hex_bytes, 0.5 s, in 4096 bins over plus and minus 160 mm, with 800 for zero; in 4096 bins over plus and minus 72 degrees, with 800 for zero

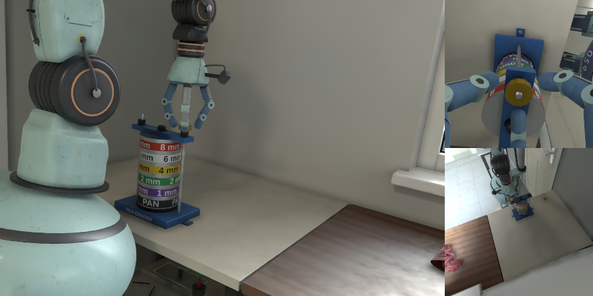R -67 179 961, 1 100 0, -85 0 -53, 45, tips 0 -31 146, 26 15 146, -27 15 146. Base. Camera 1168, 2 23 97, 100 -10 0

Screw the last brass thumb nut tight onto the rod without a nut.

5C19535A58077F9761AAA8008008007F77F1809800800800800800800
